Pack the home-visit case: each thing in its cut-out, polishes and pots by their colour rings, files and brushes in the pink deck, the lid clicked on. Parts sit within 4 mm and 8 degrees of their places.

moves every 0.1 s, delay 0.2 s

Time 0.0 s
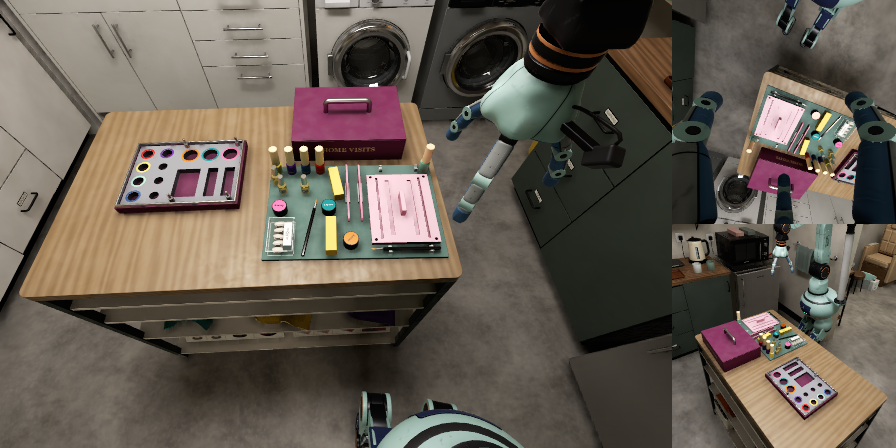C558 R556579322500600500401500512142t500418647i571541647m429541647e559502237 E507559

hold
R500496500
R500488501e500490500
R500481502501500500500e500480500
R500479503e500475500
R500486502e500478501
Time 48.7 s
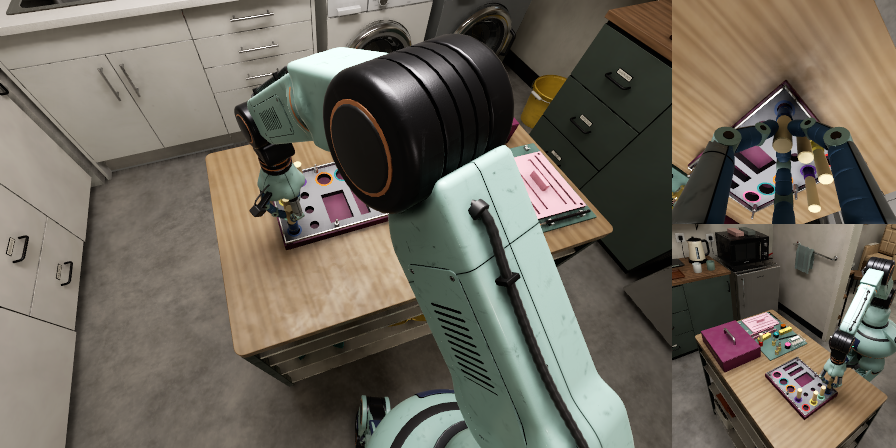C558 R478649352504600494438508578015t500484646i513506645m486508645e518538298 E507559

R500504500
R500505500
R500507500
R500509500
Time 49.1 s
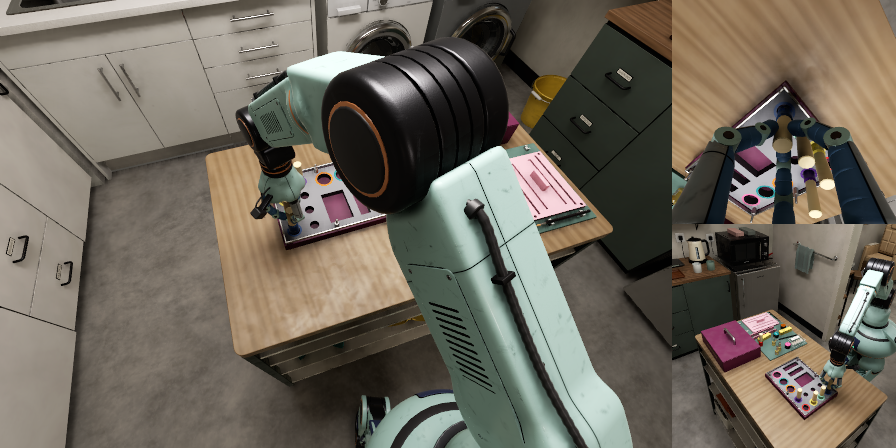C558 R478650352504600494438508578015t500484646i513506645m486508645e518539299 E507559

R500507500
hold
R500501500
hold
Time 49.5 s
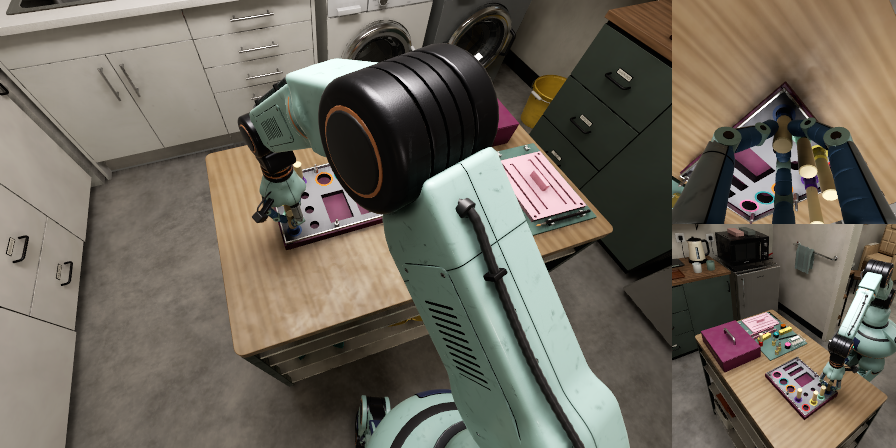C558 R478653352504600494438508578015t500484646i513506645m486508645e517540299 E507559

hold
Rt500507497i491495495m509495496
Rt500500499i499500500m501500500
Rt500498500i502501500m498501500
Rt500496500i503502500m497502500
Rt500494500i506504500m494504500
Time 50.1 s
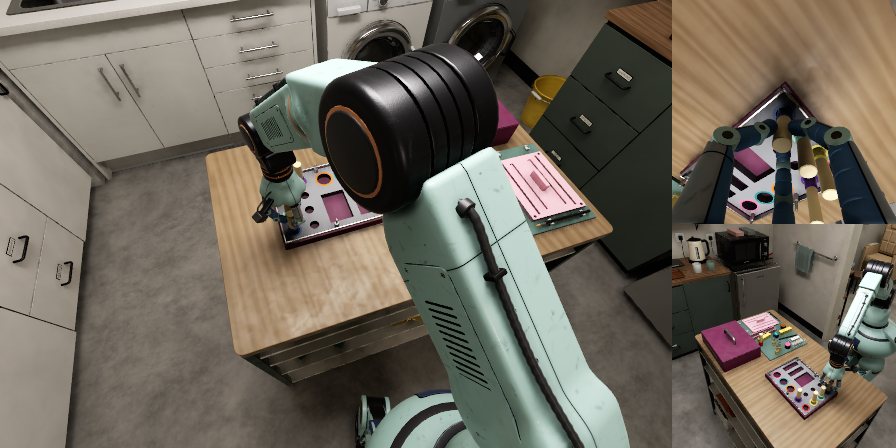C558 R478653352504600494438508578018t500482647i514506646m484508645e517540299 E507559

Rt500494500i506505501m493505501
Rm497502501
Rt500499500
R500495500m501500501
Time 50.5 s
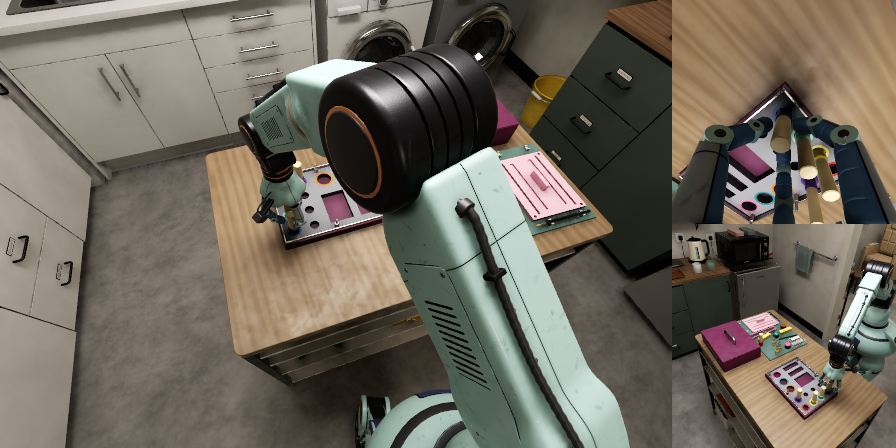C558 R478653352504600494438508578032t500476647i520511646m478512646e517540299 E507559

R500487500m500500501
R503478501
R509470503
R522473507
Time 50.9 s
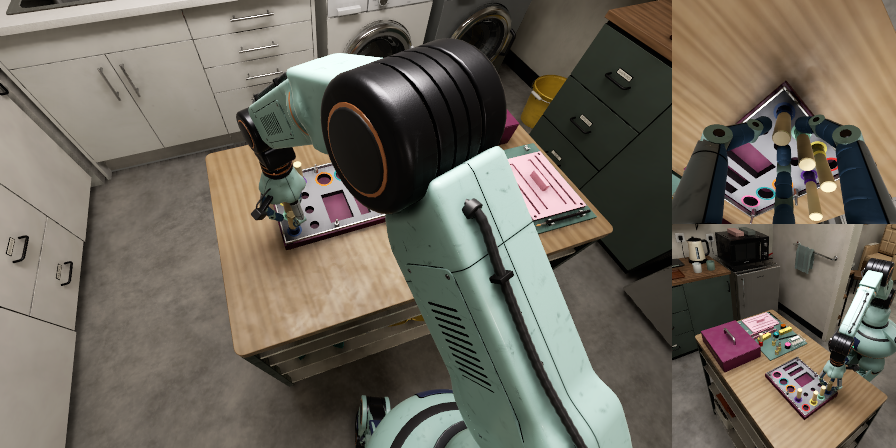C558 R479648352504600494438508578033t500476647i521512646m479512647e519538298 E507559

R538486513
R549496517500500500500
R551500517501500500500
R551501516
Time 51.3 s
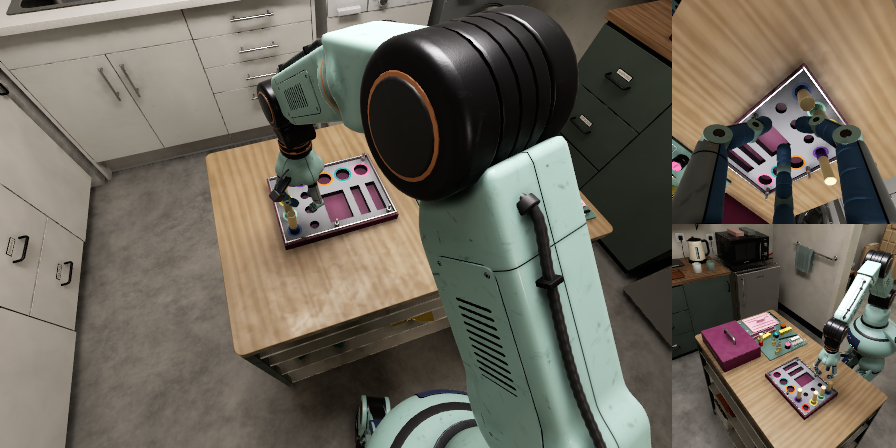C558 R494641357504600494438507578033t500476647i521512646m479512647e528532298 E507559

R550501517501500500500
R551502517502499501500
R551502517
R552502517501500500500
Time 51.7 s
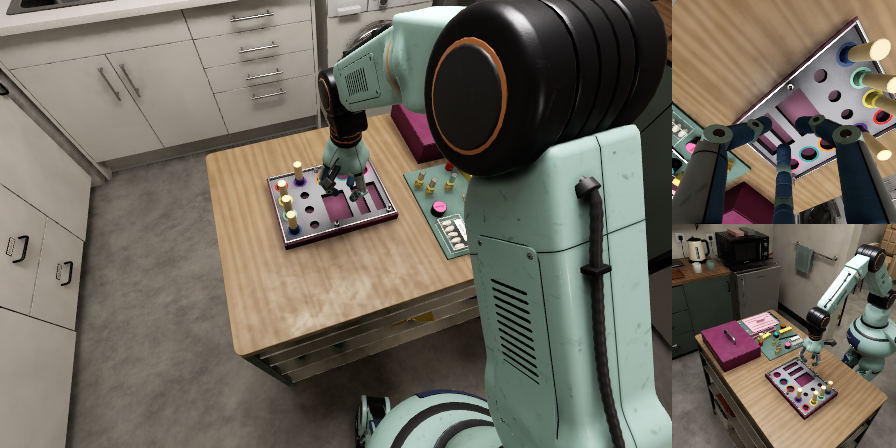C558 R516641365502600496438505578033t500476647i521512646m479512647e539530300 E507559

R550502517502500500500
R551503517
R551504516501500500500
R550505516501500501500
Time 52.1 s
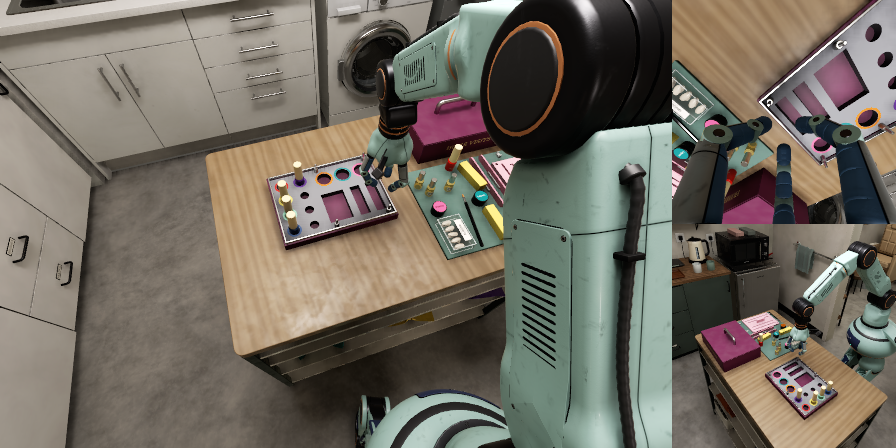C558 R539642372501600498437503578033t500476647i521512646m479512647e549531303 E507559

R550506517502500500500
R544506515
R536507512501500500500
R525506508
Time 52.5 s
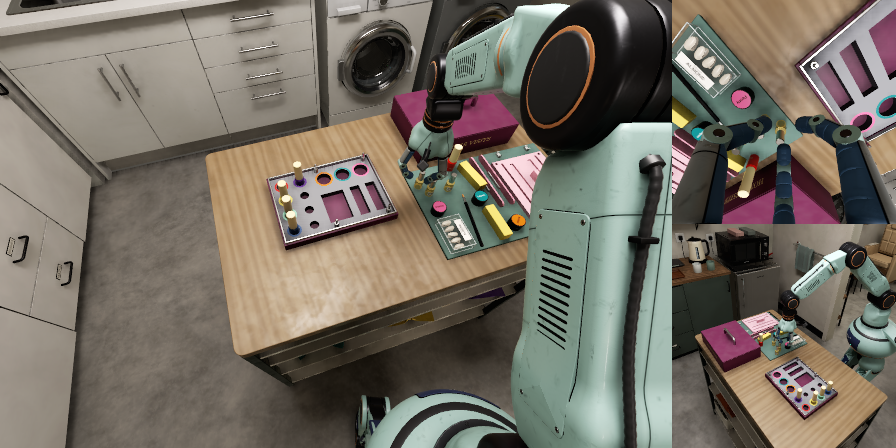C558 R558644379500600499437501578033t500476647i521512646m479512647e557534306 E507559

R514505504
R505503502
hold
R500501500
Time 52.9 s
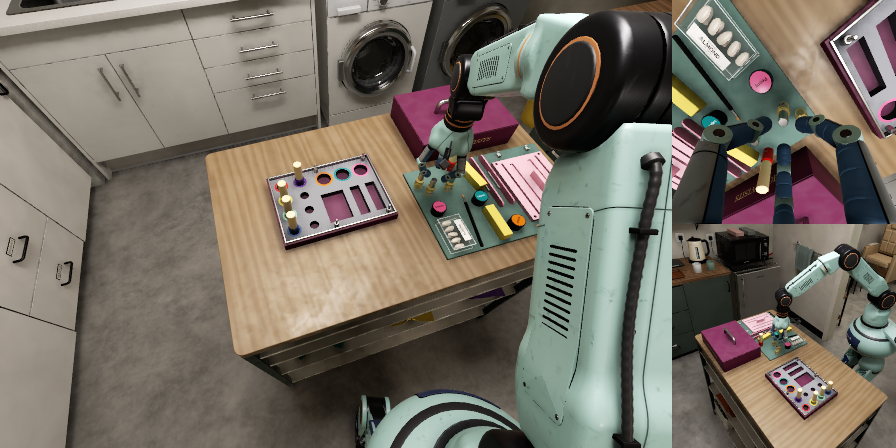C558 R567647382500600500437500578033t500476647i521512646m479512647e563538309 E507559

hold
hold
hold
R500505500t500502499i498499499m503498499
R500512500t500506498i493496497m508496497
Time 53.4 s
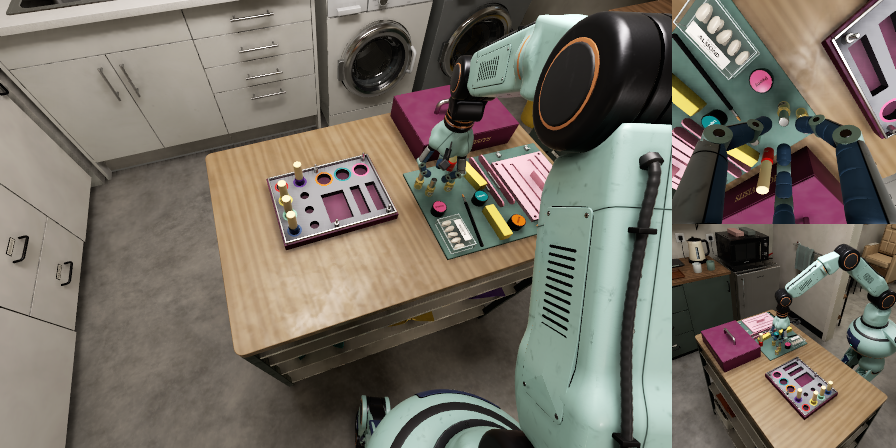C558 R567647382500600500437500578033t500476647i521512646m479512647e563538309 E507559

R500518500t500502500i498499500m503499499
R500519500t500505498i494497498m507496497
R500515500t500499501i501501501m500500501
R500511499t500504499i495497498m506497498
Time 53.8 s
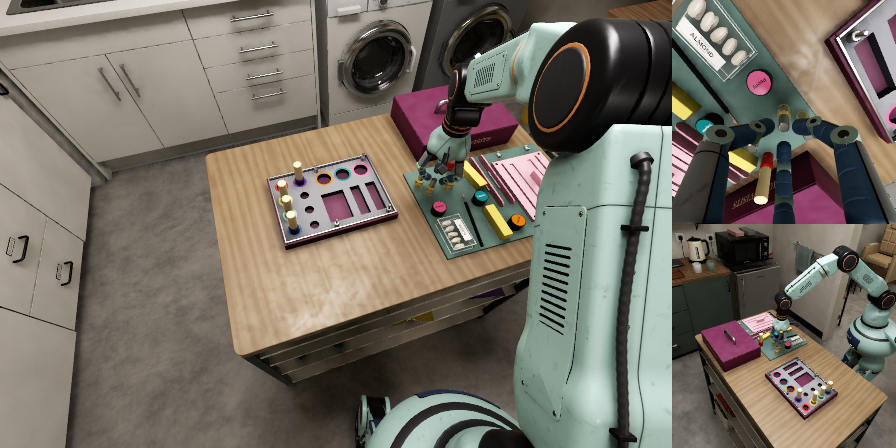C558 R567653382500600500437500578024t500479646i517510645m484510645e563541312 E507559

R500506500t500499501i500500501m499501501
R500502500t500498501i503502502m496502502
hold
hold
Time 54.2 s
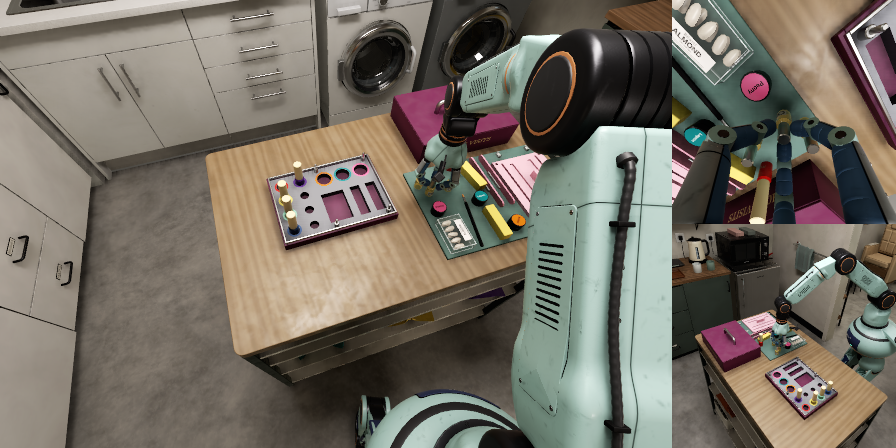C558 R567657382500600500437500578019t500481645i514508645m486508645e563543313 E507559

Rt500504500i497498500m504498500
hold
Rt500505500i496497500
Rt500504500i496498500m504497500
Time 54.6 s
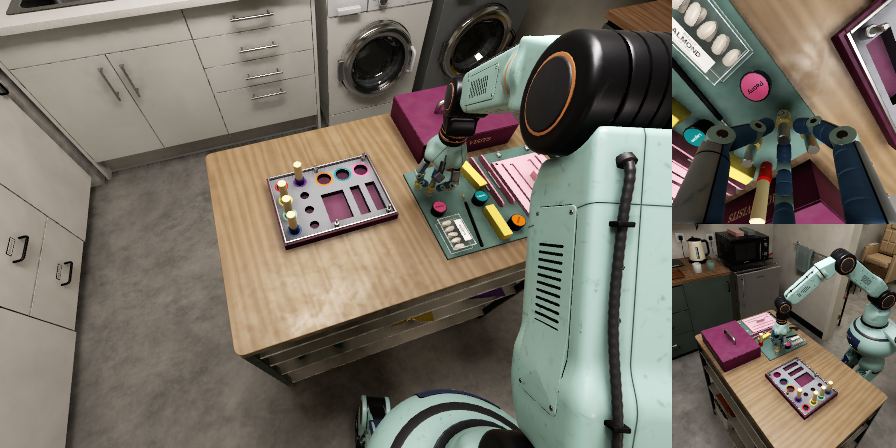C558 R567657382500600500437500578022t500481646i516510647m484509647e563543313 E507559

Rt500504500i496498500m504498500
Rt500504500i496498500m504498500
Rt500501500i499499500m501499500
Rt500504498i494496496m506496496
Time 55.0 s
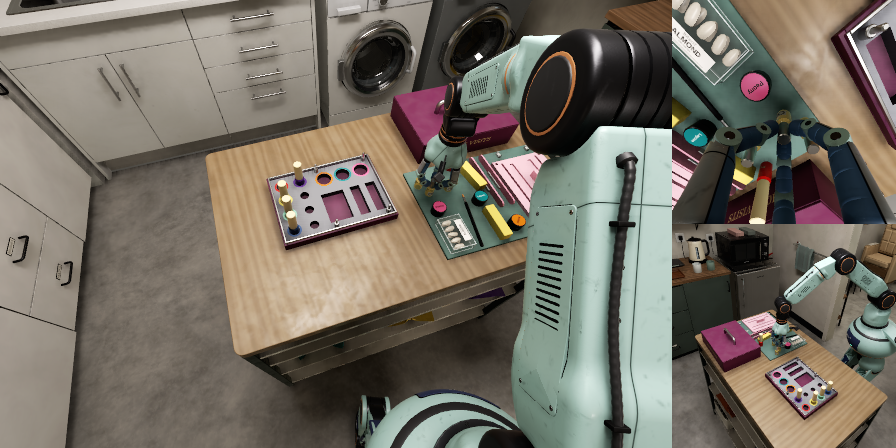C558 R567657382500600500437500578013t500486647i513507647m488507647e563543313 E507559

Rt500508495i488493492m512492492
Rt500512494i485492491m515491491
R500495500t500511494
R500487500
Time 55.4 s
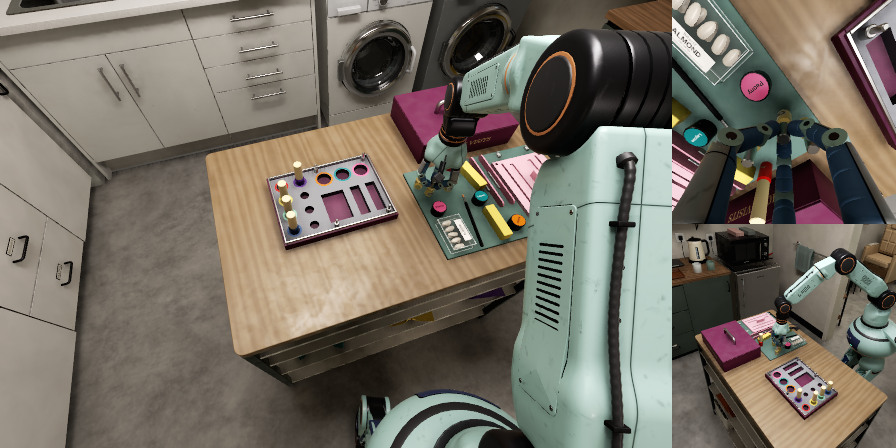C558 R567657382500600500437500578010t500486646i511506646m489506646e563543313 E507559

R495477499
R486469497
R472470495500502500500
R459480493500504500500
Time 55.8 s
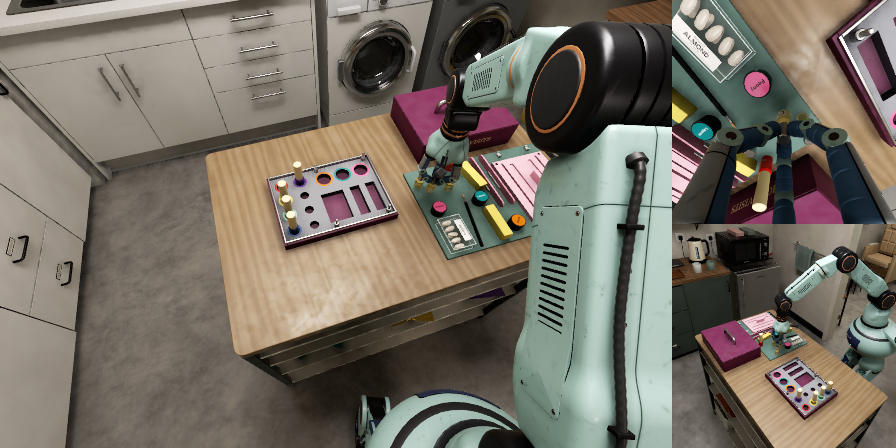C558 R566651382500600500437500578009t500487646i511506646m490506646e562540311 E507559

R450489492499505500500
R446493491499507500500
R446496490500508500500
R446497490500508501500
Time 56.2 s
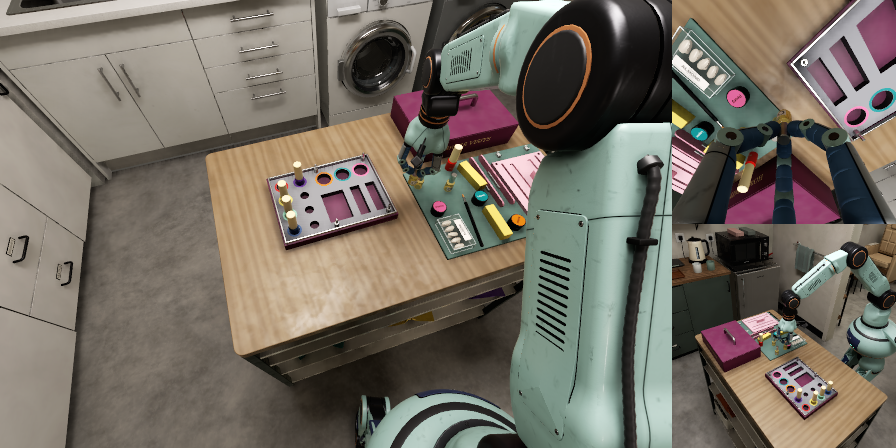C558 R547641378501600500442501582009t500487646i511506646m490506646e552533305 E507559

R447499490500508501500
R448501490500509501500
R446503490500509501500
R446505490500508500500
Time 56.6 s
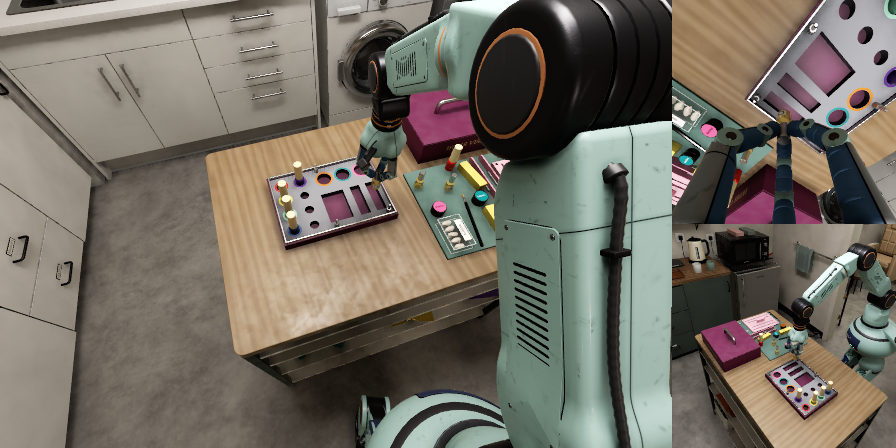C558 R523640374501600500453500588009t500487646i511506646m490506646e541532303 E507559

R448508491500507500500
R448512490499506501500
R455515492500505501500
R468518495500503501500
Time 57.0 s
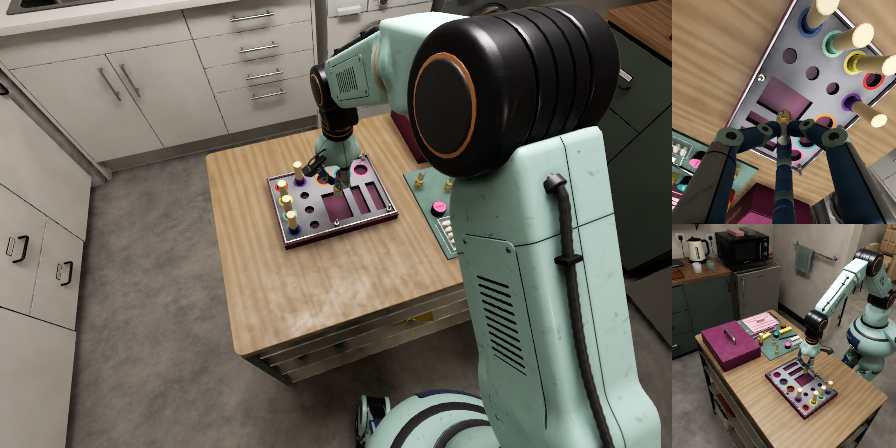C558 R500643369501600500465500594009t500487646i511506646m490506646e529537303 E507559

R481518496500502501500
R492513498
R499507499
hold
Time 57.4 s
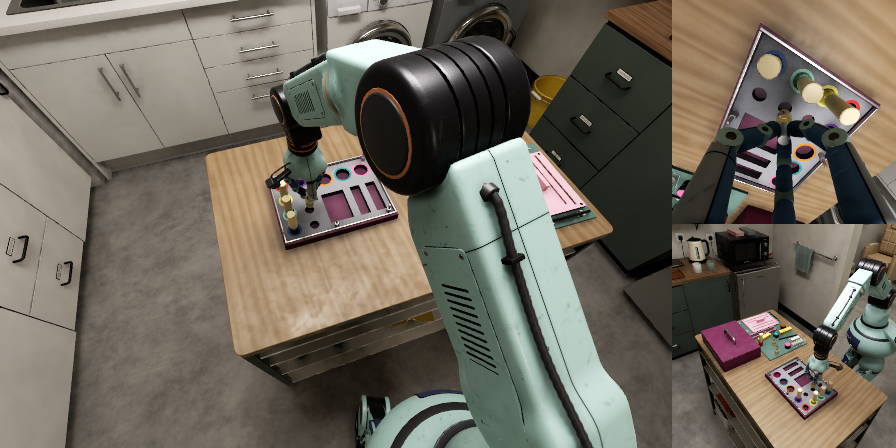C558 R487651367501600499469501595009t500487646i511506646m490506646e523542304 E507559

hold
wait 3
R500501501
R501503501i486494493m513491492
R501504500
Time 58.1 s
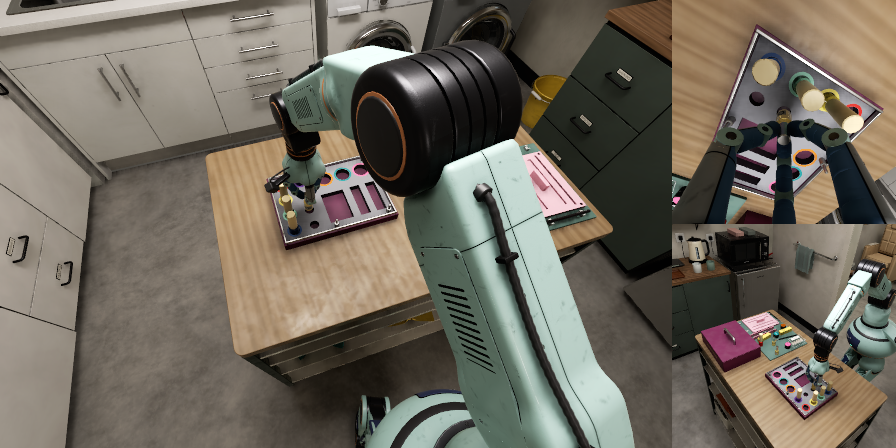C558 R487652367500600500469500595009t500487646i511506646m490506646e523542304 E507559

R500504499
R500503500
R500503500
R500504500
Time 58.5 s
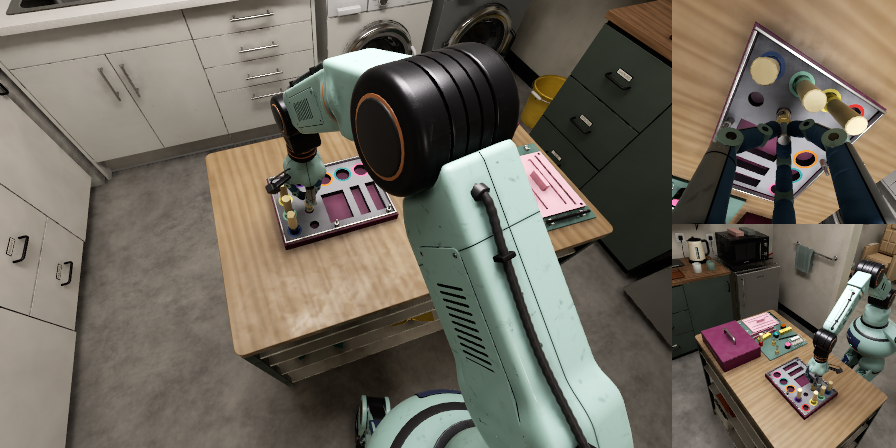C558 R488653367500600500469500595009t500487646i511506646m490506646e523543305 E507559

R500506500
R500508500
R500509500
R500506500
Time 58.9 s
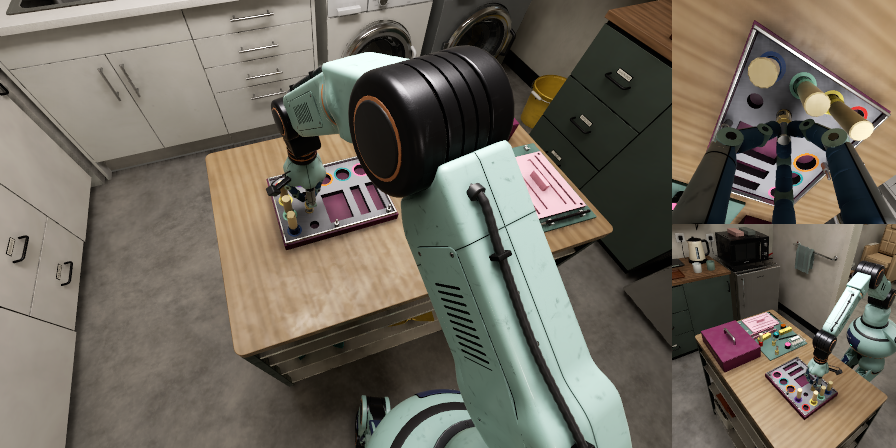C558 R488655367500600500469500595009t500487646i511506646m489506646e523544305 E507559

hold
hold
Rt500508496i489495494m510493494
R500501500t500503499i496498498m504498498
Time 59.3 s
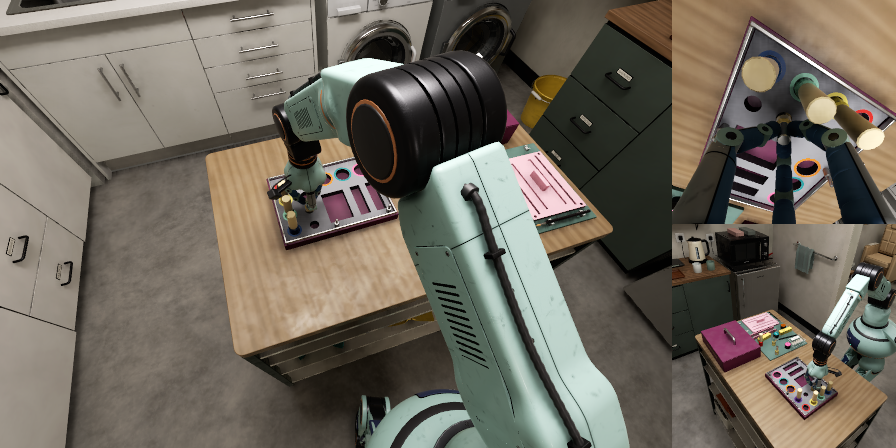C558 R488658367500600500469500595009t500487646i511506646m489506646e522545306 E507559

Rt500499500i501501500m499501500
Rt500497500i503502500m497502500
Rt500495500i504502500m496502500
Rt500493500i506504500m493504500
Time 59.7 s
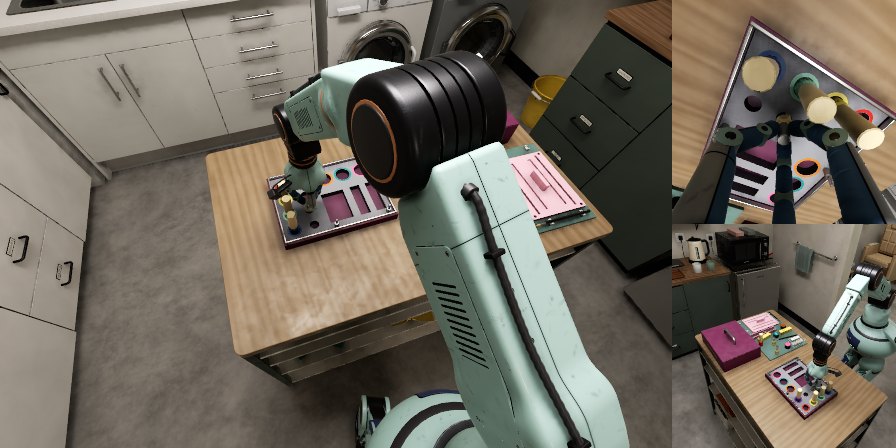C558 R488658367500600500469500595013t500485646i513507646m488507646e522545306 E507559

Rt500495500i505503500m495503500
hold
R500498500
R500490500
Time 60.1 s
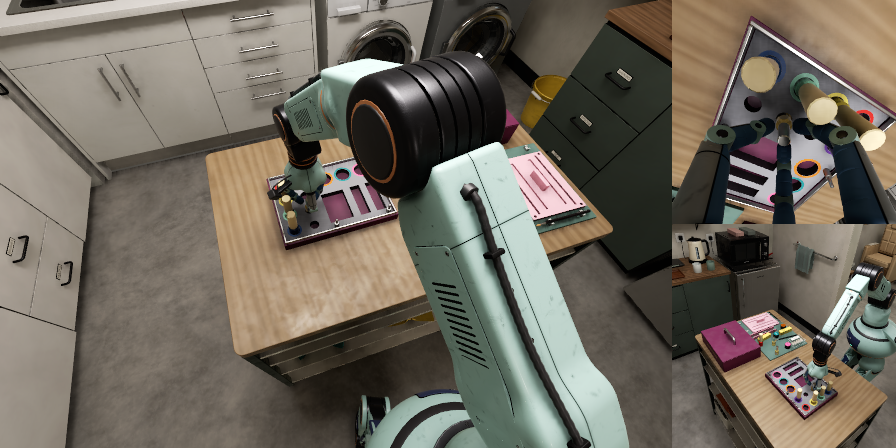C558 R488658367500600500469500595026t500479646i518511646m482510646e522545306 E507559

R502482501
R514477504
R528476508
R541481512
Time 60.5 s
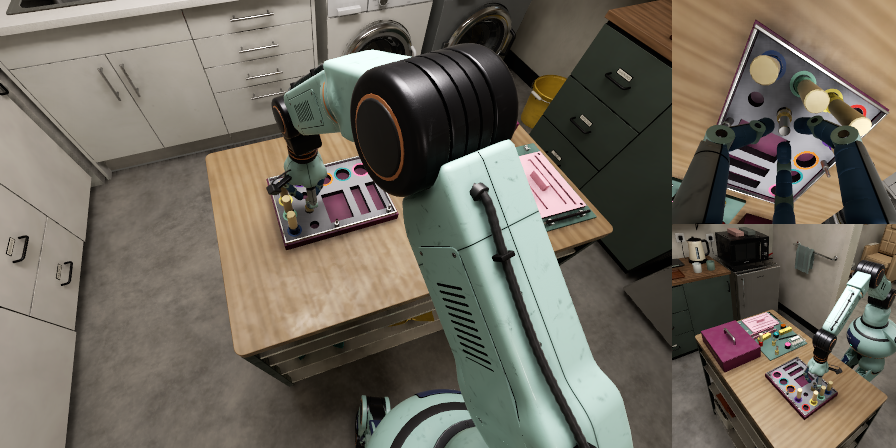C558 R489653367500600500469500595027t500479646i519511646m482511646e523543305 E507559

R549488514
R553493515500499500500
R553496515
R552497515
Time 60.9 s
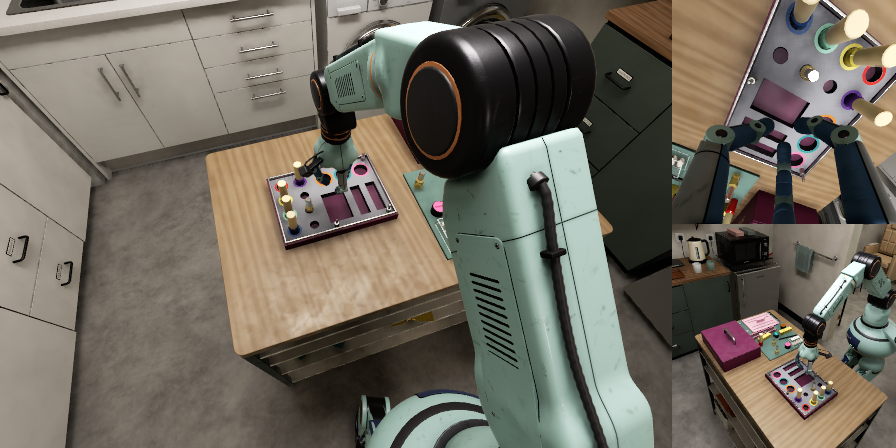C558 R510645374499600500468500595027t500479646i519511646m482511646e536536305 E507559

R553498515500500499500
R553499515
R552501515
R552502515
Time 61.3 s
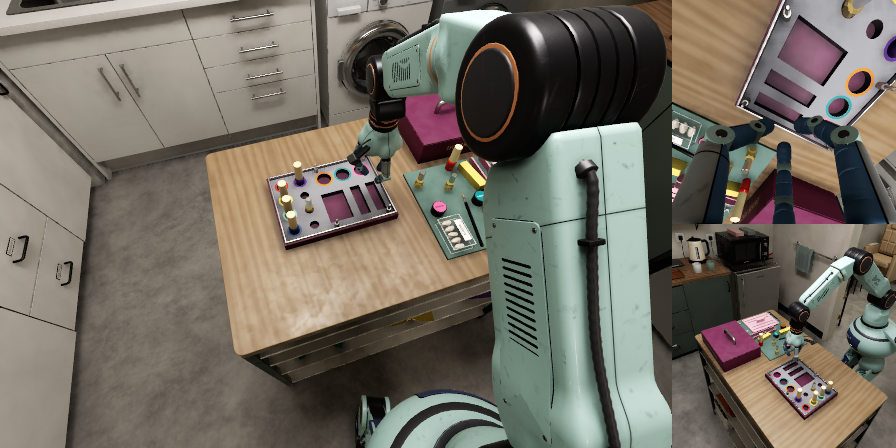C558 R534644380500600500468500595027t500479646i519511646m482511646e547537308 E507559

R551503514500499499500
R543505512
R533506509
R520505506
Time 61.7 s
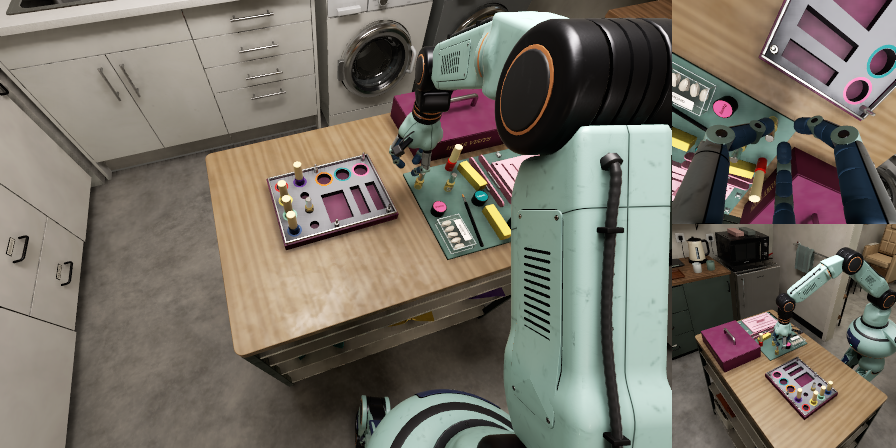C558 R553645386500600499467501594027t500479646i519511646m482511646e555539311 E507559

R510505503
hold
hold
hold
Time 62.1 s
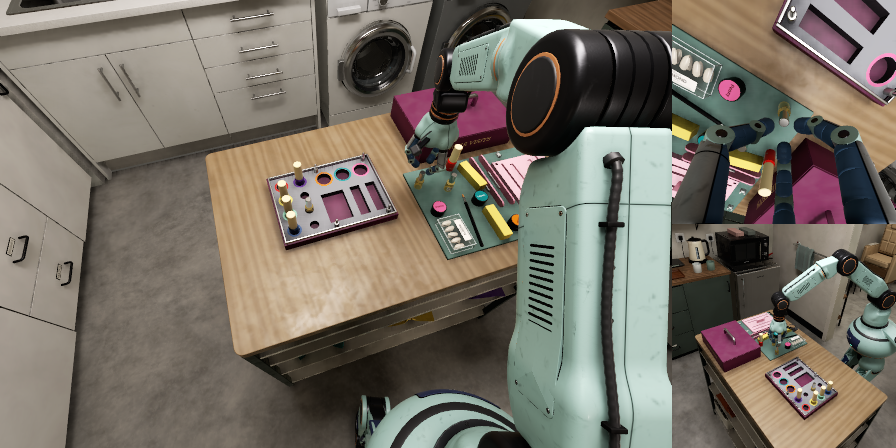C558 R561647388500600499467501594027t500479646i519511646m482511646e560543313 E507559

R500500500
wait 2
R500506500
R500511500
R500516500
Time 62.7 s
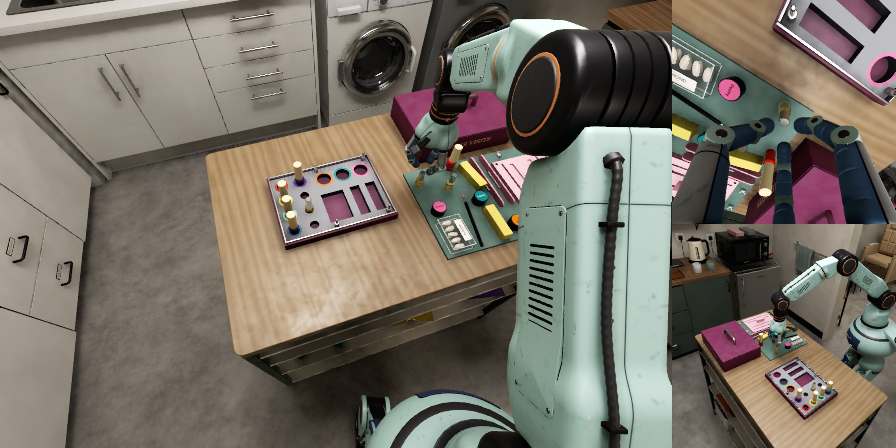C558 R561648388500600500467500594027t500479646i519511646m482511646e559543313 E507559

R500518500
R500515501
R500510500
R500505500501500500500
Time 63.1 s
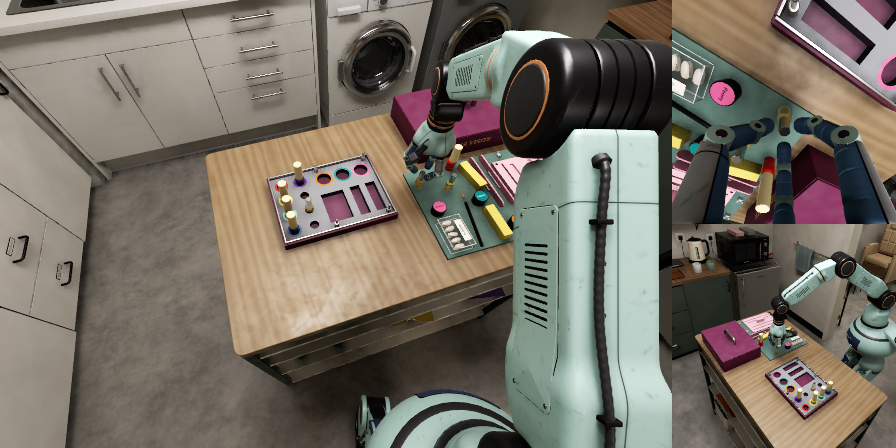C558 R561655388500600499467501594027t500479646i519511646m482511646e560547315 E507559

hold
hold
Rt500504500i497498500m504498500
hold
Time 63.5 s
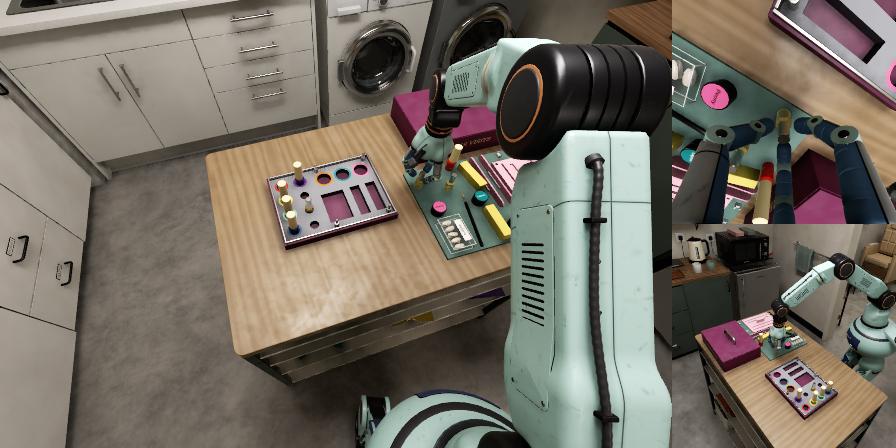C558 R561656388500600500467500594027t500479646i519511646m482511646e560547316 E507559

Ri497498500m504498500
Rt500504500i496498500m504498500
Ri496498500m504498500
Rt500504500i496498500m504497500
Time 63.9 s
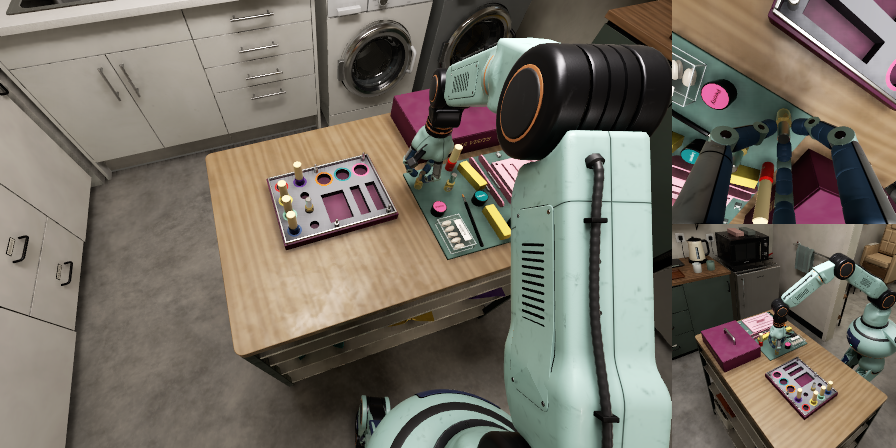C558 R561656388500600500467500594018t500483646i515509646m486508646e560547316 E507559

Rt500504500i496498500m504497500
Rt500499500i498499500m500499500
Rt500503498i495497497m506497497
Rt500508496i490494494m511494493
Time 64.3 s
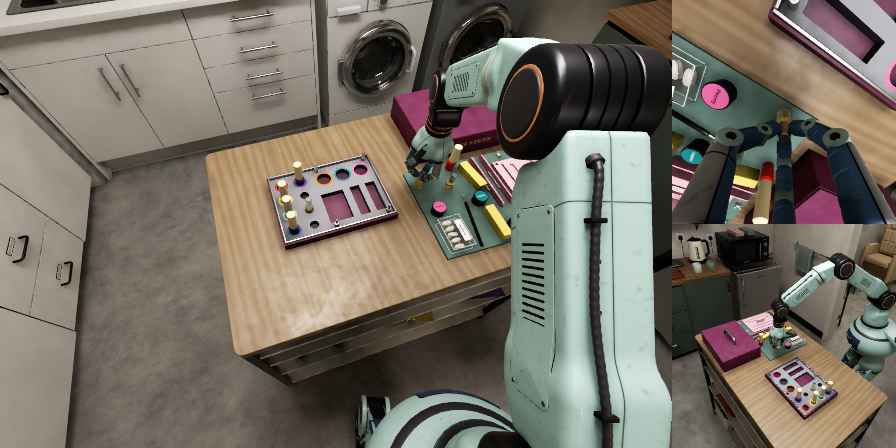C558 R561656388500600500467500594012t500486647i512507647m488507647e560547316 E507559

R499499500t500512494i486492491m515492490
R497492499m514492491
R493485496m513492492
R480484490t500510495
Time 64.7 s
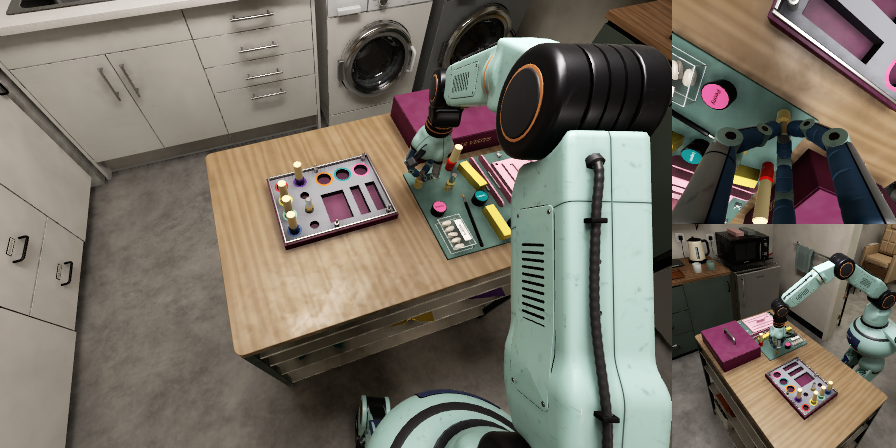C558 R560656388500600500467500594010t500487646i511506646m490506646e559547315 E507559

R466485485
R456488480
R452491478
R451494478499501501500
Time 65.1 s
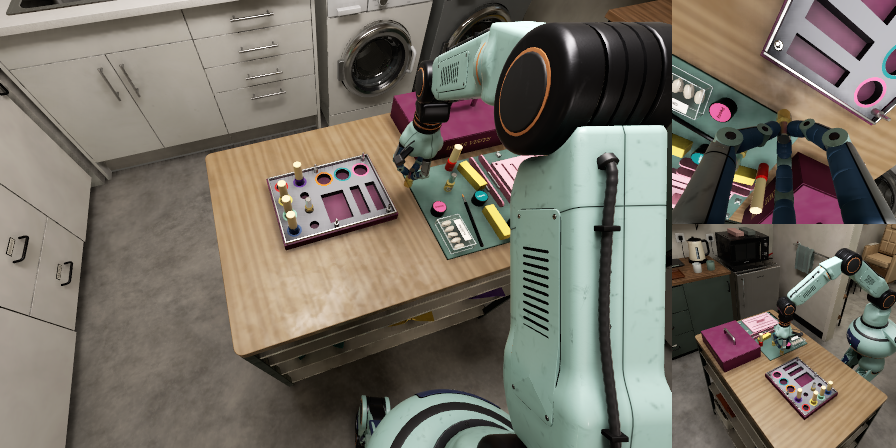C558 R547649382501600501467500594009t500487646i511506646m490506646e553538310 E507559

R452496478
R451498477
R451498477
R451499477
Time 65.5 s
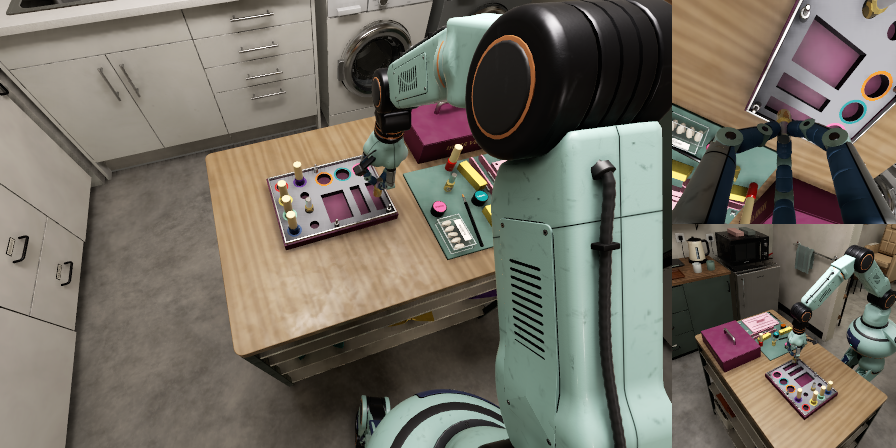C558 R526647372500600500468500595009t500487646i511506646m490506646e543533304 E507559

R451500478
R451502478
R454504478
R461507481
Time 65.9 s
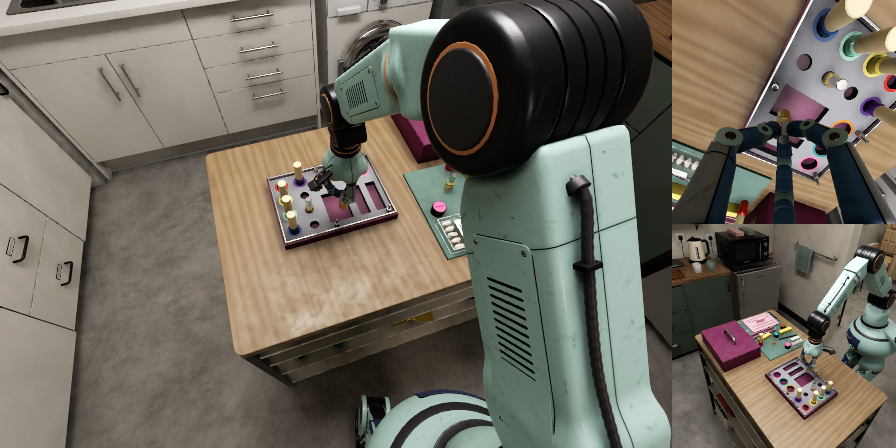C558 R507647363500600500468500595009t500487646i511506646m490506646e535532300 E507559

R471509487
R485508494
R496507498
hold
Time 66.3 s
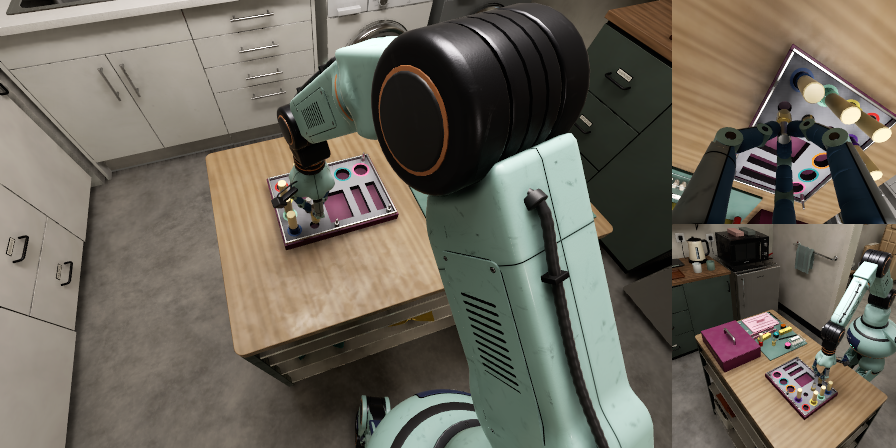C558 R491650356500600500468500595009t500487646i511506646m490506646e526533298 E507559

hold
R500500500
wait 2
Rm512491493
hold
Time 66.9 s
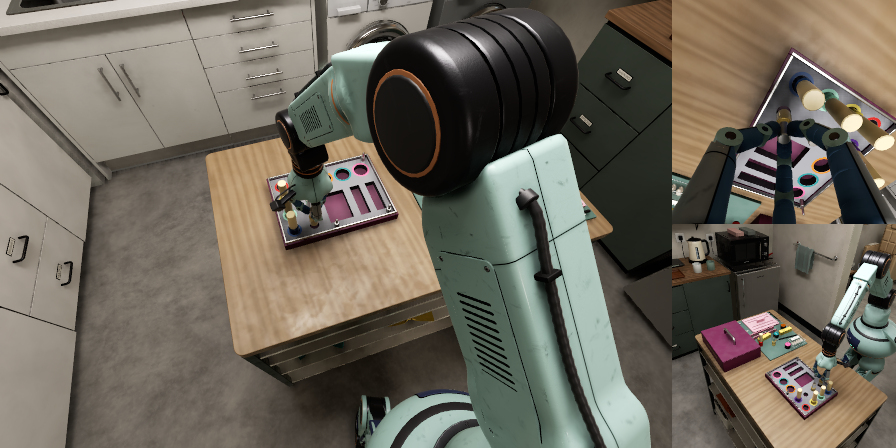C558 R491651355500600500468500595009t500487646i511506646m490506646e526534298 E507559

hold
R501501500
R501503500
R501504500
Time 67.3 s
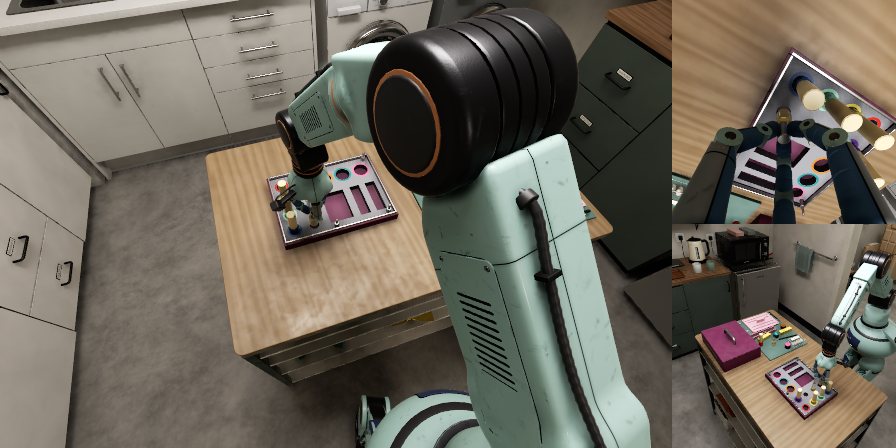C558 R491652355500600500468500595009t500487646i511506646m490506646e526534299 E507559

R500504500
R500504500
R500504500
R500504500
